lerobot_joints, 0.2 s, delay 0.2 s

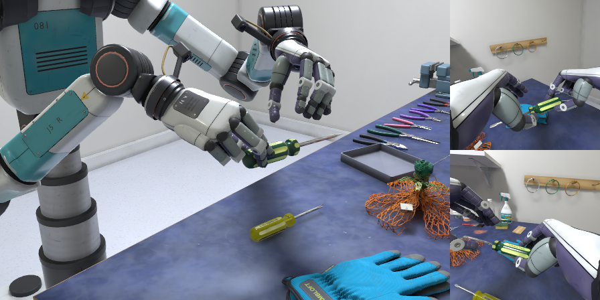R joints 36 16 -29 114 14 -70 61, 600 -9 179, 32 55 -77, 95 -20 25, 20, tips 17 29 121, 23 64 123, 5 64 122, -8 29 65, -17 31 57. L joints 43 36 -28 111 54 -55 35, 597 75 225, 20 -60 -78, -91 19 -38, 49, tips 15 -16 122, 21 -80 123, 4 -79 123, -12 -80 120, -28 -81 107. Torso joints 338. Camera 984 -493 423, -63 69 -36, 74 67 -2
{"right_j1.pos": 35.8, "right_j2.pos": 16.0, "right_j3.pos": -29.4, "right_j4.pos": 114.5, "right_j5.pos": 13.9, "right_j6.pos": -70.4, "right_j7.pos": 60.6, "right_grip.pos": 22, "right_thumb_x.pos": 17.2, "right_thumb_y.pos": 29.0, "right_thumb_z.pos": 121.3, "right_index_x.pos": 23.4, "right_index_y.pos": 63.7, "right_index_z.pos": 123.0, "right_middle_x.pos": 5.2, "right_middle_y.pos": 64.4, "right_middle_z.pos": 122.1, "right_ring_x.pos": -7.6, "right_ring_y.pos": 28.8, "right_ring_z.pos": 64.6, "right_little_x.pos": -17.1, "right_little_y.pos": 30.9, "right_little_z.pos": 57.0, "left_j1.pos": 43.3, "left_j2.pos": 36.5, "left_j3.pos": -28.2, "left_j4.pos": 111.1, "left_j5.pos": 53.8, "left_j6.pos": -54.9, "left_j7.pos": 35.1, "left_grip.pos": 52, "left_thumb_x.pos": 15.3, "left_thumb_y.pos": -15.9, "left_thumb_z.pos": 122.1, "left_index_x.pos": 21.0, "left_index_y.pos": -80.0, "left_index_z.pos": 123.3, "left_middle_x.pos": 4.1, "left_middle_y.pos": -78.8, "left_middle_z.pos": 123.1, "left_ring_x.pos": -12.4, "left_ring_y.pos": -79.9, "left_ring_z.pos": 119.7, "left_little_x.pos": -27.7, "left_little_y.pos": -81.1, "left_little_z.pos": 106.6, "t1.pos": 338.2}

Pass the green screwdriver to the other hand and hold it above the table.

{"right_j1.pos": 35.7, "right_j2.pos": 16.0, "right_j3.pos": -29.4, "right_j4.pos": 114.5, "right_j5.pos": 13.9, "right_j6.pos": -70.3, "right_j7.pos": 60.6, "right_grip.pos": 6, "right_thumb_x.pos": 20.4, "right_thumb_y.pos": 58.4, "right_thumb_z.pos": 107.5, "right_index_x.pos": 21.1, "right_index_y.pos": 46.5, "right_index_z.pos": 118.0, "right_middle_x.pos": 5.1, "right_middle_y.pos": 50.6, "right_middle_z.pos": 116.2, "right_ring_x.pos": -7.9, "right_ring_y.pos": 28.6, "right_ring_z.pos": 64.1, "right_little_x.pos": -16.6, "right_little_y.pos": 30.8, "right_little_z.pos": 58.2, "left_j1.pos": 41.5, "left_j2.pos": 32.4, "left_j3.pos": -30.8, "left_j4.pos": 107.1, "left_j5.pos": 51.2, "left_j6.pos": -50.7, "left_j7.pos": 33.1, "left_grip.pos": 44, "left_thumb_x.pos": 15.3, "left_thumb_y.pos": -19.3, "left_thumb_z.pos": 122.1, "left_index_x.pos": 21.0, "left_index_y.pos": -76.9, "left_index_z.pos": 123.3, "left_middle_x.pos": 4.1, "left_middle_y.pos": -75.2, "left_middle_z.pos": 123.1, "left_ring_x.pos": -12.4, "left_ring_y.pos": -75.9, "left_ring_z.pos": 119.7, "left_little_x.pos": -27.7, "left_little_y.pos": -78.1, "left_little_z.pos": 107.5, "t1.pos": 338.2}
